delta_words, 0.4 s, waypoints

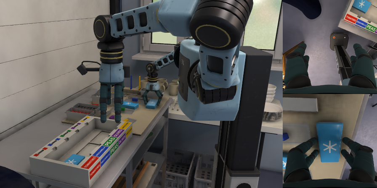R 75 583 1596, 1 100 -1, 97 -1 -26, 61, tips 19 -39 131, 19 39 131, -19 39 131, -19 -38 131. L -77 280 711, 0 100 0, -1 0 100, 112, tips 19 66 131, 19 -66 131, -19 -66 131, -19 66 131. Base. Camera 619, 0 32 95, 100 -1 0

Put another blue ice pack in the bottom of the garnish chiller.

R down 2 tipaway 0 close 9t500505500i500495500m500495500r500505500 L right 0 tipaway 0 B500500500
